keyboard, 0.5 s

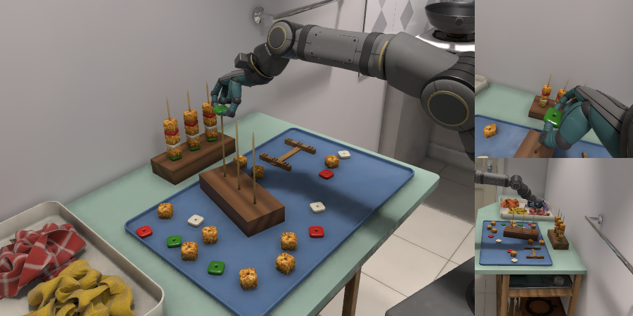R -56 381 823, -40 88 -24, -51 0 86, 13, tips 15 21 90, 14 56 91, 5 38 53. Base. Camera 578, -2 51 86, 100 5 0

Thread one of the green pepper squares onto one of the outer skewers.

> f10 s1 x13 thumb 0 7 -2 index 1 -5 -4
